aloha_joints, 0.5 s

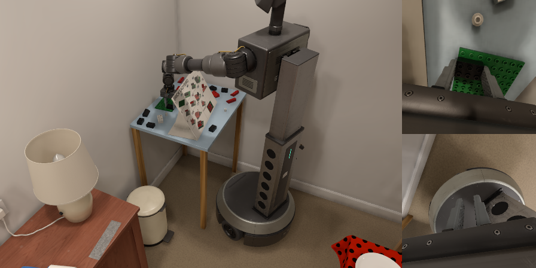R joints -3 7 -123 24 -2 -15 59, -72 -235 451, -16 0 -99, -89 43 14, 20. L joints 75 15 -114 50 -59 6 66, 610 240 826, 0 0 -100, 90 44 0, 46. Torso joints 848. Base. Camera -819 1315 2042, 56 -53 -63, -69 -73 0
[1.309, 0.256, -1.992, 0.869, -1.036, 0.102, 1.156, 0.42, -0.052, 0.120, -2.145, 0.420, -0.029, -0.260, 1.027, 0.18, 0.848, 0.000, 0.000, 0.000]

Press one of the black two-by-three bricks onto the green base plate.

[1.312, 0.269, -1.985, 0.900, -1.038, 0.085, 1.160, 0.51, -0.046, 0.130, -2.146, 0.446, -0.030, -0.275, 1.027, 0.18, 0.847, 0.000, 0.000, 0.000]
